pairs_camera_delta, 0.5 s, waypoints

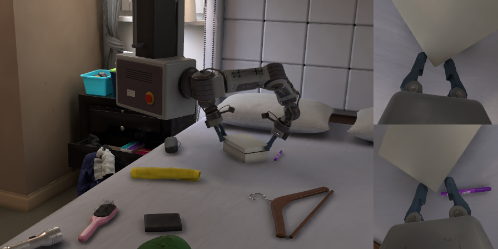R 347 89 2009, -46 80 38, 32 -25 92, 35. L 162 55 2120, 42 90 10, -32 25 -92, 36. Base. Camera 688, 2 -96 -27

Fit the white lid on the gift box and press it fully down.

R: position x=-2 y=+12 z=+3 rotation rx=+0.1 ry=+0.9 rz=+0.6 grip=-1 | L: position x=+2 y=+12 z=+3 rotation rx=+0.0 ry=+0.1 rz=-0.1 grip=-1 | base forward=+0 left=+0 turn_left=+0.0
